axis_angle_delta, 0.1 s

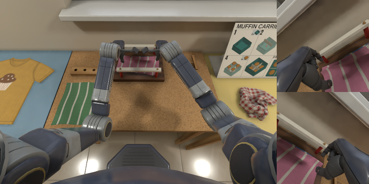R 651 -107 91, 25 5 -97, 97 -2 25, 19, tips 15 23 125, 15 71 125, 6 44 74, -10 40 66, -22 39 60. L 652 90 90, 24 -5 -97, -97 -1 -24, 41, tips 15 -8 124, 14 -84 126, 7 -44 74, -10 -40 66, -22 -39 60. Base. Head 0 60. Camera 100 0 622, 50 0 -87, 0 -100 0

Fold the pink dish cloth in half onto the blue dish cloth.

right position: -0.2 0.0 0.2; rotation: -0.31 0.95 0.01 0.2; gripper: 1.9; thumb: 0.0 0.1 -0.1; index: -0.1 0.0 0.0; middle: 0.0 0.0 0.0; ring: 0.0 0.0 0.0; little: 0.0 0.0 0.0
left position: -0.2 0.1 0.2; rotation: 0.00 1.00 -0.04 0.3; gripper: 4.1; thumb: -0.1 0.0 0.1; index: 0.0 0.0 0.0; middle: 0.0 0.0 0.0; ring: 0.0 0.0 0.0; little: 0.0 0.0 0.0
base: 0.0 0.0 0.0
